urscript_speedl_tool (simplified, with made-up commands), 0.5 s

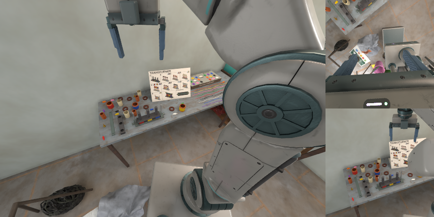R -64 133 331, 0 100 0, 99 0 -10, 110. Base. Head 6 49. Camera 810, 0 75 66, 100 0 0

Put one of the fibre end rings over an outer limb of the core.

speedl(in_tool([0.000, 0.000, 0.000, 0.00, 0.00, 0.00]), a=5)
rq_move(0)
set_base([0.262, 0.009, 0.153])
set_head([0.00, 0.00])
